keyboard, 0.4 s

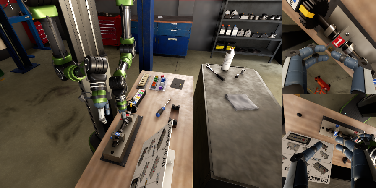R -179 489 460, 0 100 0, -14 0 99, 35, tips 0 -27 146, 12 25 147, -12 25 147. L -137 673 656, -9 96 25, 35 27 -90, 8, tips 0 13 129, 12 -16 132, -12 -8 128. Base. Camera 1599, -2 62 79, 100 2 0

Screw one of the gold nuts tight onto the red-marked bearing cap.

L> d3 s4 q43 z5 thumb 0 0 1 middle 0 -1 1
